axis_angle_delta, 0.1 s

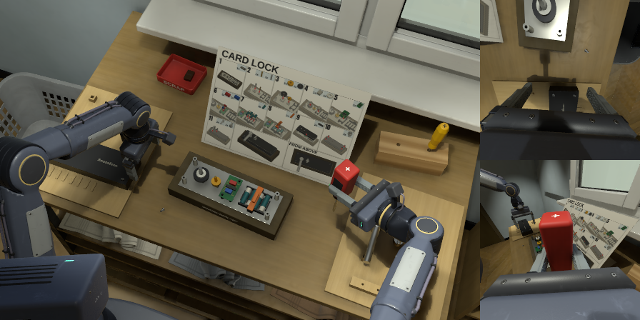R 544 -315 282, 43 85 -31, 89 -45 1, 42. L 517 191 123, 0 0 -100, -100 5 0, 110. Base. Camera -81 -298 1413, 46 17 -87, 36 -93 1

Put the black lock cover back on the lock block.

right position: 0.0 0.0 0.1; rotation: 0.81 -0.52 -0.28 0.1; gripper: 3.2
left position: -0.5 5.5 -0.6; rotation: 0.03 0.04 1.00 1.5
